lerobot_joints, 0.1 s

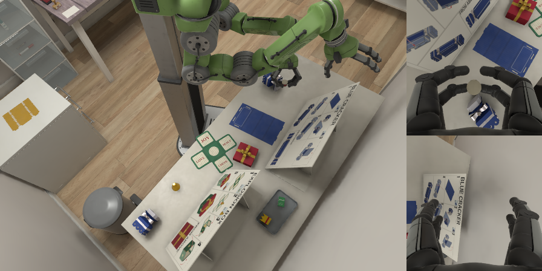R joints -7 -10 85 70 125 141 140, 571 -140 429, 57 7 -82, 81 -17 56, 126, tips 18 -74 147, 18 74 147, -18 74 147, -18 -74 147. L joints -22 -33 53 90 59 -110 73, 394 -37 147, 14 -48 -87, -98 -21 -4, 16, tips 18 16 131, 18 -16 131, -18 -17 131, -18 17 131. Torso joints 793. Base. Camera 292 -819 1183, -18 41 -90, 97 23 -9
{"right_j1.pos": -6.8, "right_j2.pos": -10.1, "right_j3.pos": 85.3, "right_j4.pos": 69.8, "right_j5.pos": 124.9, "right_j6.pos": 141.2, "right_j7.pos": 140.3, "right_grip.pos": 100, "right_thumb_x.pos": 18.4, "right_thumb_y.pos": -73.9, "right_thumb_z.pos": 146.7, "right_index_x.pos": 18.4, "right_index_y.pos": 73.7, "right_index_z.pos": 146.7, "right_middle_x.pos": -18.4, "right_middle_y.pos": 73.7, "right_middle_z.pos": 146.7, "right_ring_x.pos": -18.4, "right_ring_y.pos": -73.7, "right_ring_z.pos": 146.7, "left_j1.pos": -22.4, "left_j2.pos": -32.8, "left_j3.pos": 53.4, "left_j4.pos": 89.8, "left_j5.pos": 58.6, "left_j6.pos": -110.1, "left_j7.pos": 73.4, "left_grip.pos": 13, "left_thumb_x.pos": 18.4, "left_thumb_y.pos": 16.2, "left_thumb_z.pos": 130.5, "left_index_x.pos": 18.4, "left_index_y.pos": -15.9, "left_index_z.pos": 130.5, "left_middle_x.pos": -18.4, "left_middle_y.pos": -17.1, "left_middle_z.pos": 130.7, "left_ring_x.pos": -18.4, "left_ring_y.pos": 17.0, "left_ring_z.pos": 130.7, "t1.pos": 792.9, "forward.pos": 0.0, "left.pos": 0.0, "turn_left.pos": 0.0}

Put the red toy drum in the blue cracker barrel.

{"right_j1.pos": -6.8, "right_j2.pos": -10.2, "right_j3.pos": 85.3, "right_j4.pos": 69.9, "right_j5.pos": 124.9, "right_j6.pos": 141.2, "right_j7.pos": 140.3, "right_grip.pos": 100, "right_thumb_x.pos": 18.4, "right_thumb_y.pos": -73.8, "right_thumb_z.pos": 146.7, "right_index_x.pos": 18.4, "right_index_y.pos": 73.6, "right_index_z.pos": 146.7, "right_middle_x.pos": -18.4, "right_middle_y.pos": 73.6, "right_middle_z.pos": 146.7, "right_ring_x.pos": -18.4, "right_ring_y.pos": -73.6, "right_ring_z.pos": 146.7, "left_j1.pos": -29.2, "left_j2.pos": -34.1, "left_j3.pos": 50.7, "left_j4.pos": 90.0, "left_j5.pos": 58.1, "left_j6.pos": -106.1, "left_j7.pos": 69.4, "left_grip.pos": 13, "left_thumb_x.pos": 18.4, "left_thumb_y.pos": 16.2, "left_thumb_z.pos": 130.5, "left_index_x.pos": 18.4, "left_index_y.pos": -16.4, "left_index_z.pos": 130.2, "left_middle_x.pos": -18.4, "left_middle_y.pos": 0.9, "left_middle_z.pos": 120.7, "left_ring_x.pos": -18.4, "left_ring_y.pos": 0.0, "left_ring_z.pos": 120.8, "t1.pos": 792.9, "forward.pos": -0.1, "left.pos": 0.0, "turn_left.pos": 0.0}
